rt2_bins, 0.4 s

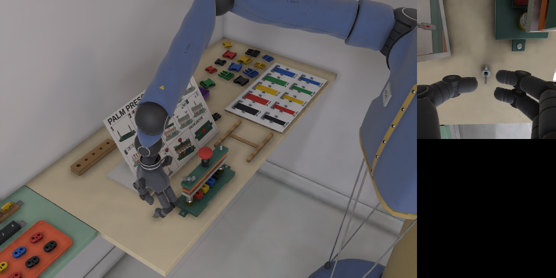R 801 42 47, -1 -1 -100, -79 61 0, 26, tips 0 -25 158, 15 23 160, -15 23 160. Camera 604 997 1156, 3 -76 -65, -100 -3 0

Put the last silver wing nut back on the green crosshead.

0 129 127 116 130 127 130 211 128 128 128 128 128 128 128 128 128
